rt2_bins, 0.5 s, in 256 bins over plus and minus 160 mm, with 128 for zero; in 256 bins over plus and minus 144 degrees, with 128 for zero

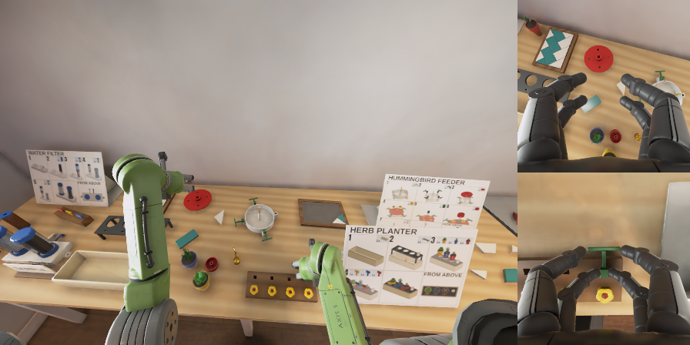R 364 -200 45, 22 -2 -98, -10 -99 0, 46, tips 18 -31 147, 18 30 147, -18 13 147, -18 -12 147. L 568 258 330, 64 8 -77, 14 -99 1, 46, tips 18 31 147, 18 -31 147, -18 -33 147, -18 33 147. Base. Camera 116 -4 766, 76 -4 -65, -5 -100 0

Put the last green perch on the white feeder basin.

0 146 131 173 128 128 127 162 128 128 128 128 128 128 128 128 128 128 128 128 128 128 128 128 128 128 162 128 128 128 128 128 128 128 128 128 128 128 128 128 128 128
